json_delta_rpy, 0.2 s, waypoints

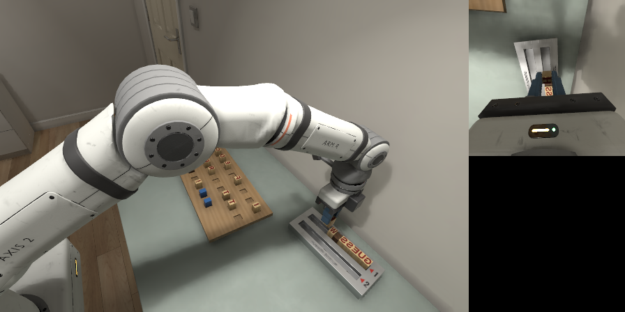R 750 -92 920, 1 0 -100, 100 8 1, 19. Base. Camera 360 -267 1417, 39 65 -65, 87 -50 1

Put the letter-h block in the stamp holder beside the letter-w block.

{"arm": {"position": {"x": 0.2, "y": 0.0, "z": -9.8}, "grip": 0.08}, "base": {"forward": -0.2, "left": 0.0, "turn_left": 0.0}}
